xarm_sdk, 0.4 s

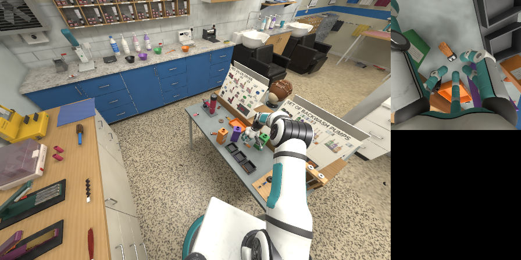R 723 104 68, 1 6 -100, 42 90 6, 93, tips 0 -119 127, 25 -8 147, 13 18 147, -14 18 146, -26 -8 146. Base. Head 25 50. Camera 14 220 904, 58 27 -77, 42 -91 0
arm.set_servo_cartesian([722.9, 104.4, 68.1, 176.6, -0.8, 154.9])
arm.set_gripper_position(501)
arm.move_thumb(0.0, -118.6, 127.1)
arm.move_index(25.4, -8.1, 146.8)
arm.move_middle(13.4, 18.1, 146.8)
arm.move_ring(-13.6, 18.1, 146.3)
arm.move_little(-25.7, -8.2, 146.3)
base.move(0.0, 0.0, 0.0)
head.move(25.1, 50.0)

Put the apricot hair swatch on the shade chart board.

arm.set_servo_cartesian([742.9, 103.9, 50.7, 176.3, -0.4, 154.9])
arm.set_gripper_position(500)
arm.move_thumb(0.0, -118.6, 127.4)
arm.move_index(25.3, -8.1, 146.9)
arm.move_middle(13.4, 17.9, 146.8)
arm.move_ring(-13.5, 17.8, 146.2)
arm.move_little(-25.9, -8.0, 146.2)
base.move(-0.1, -0.2, 0.0)
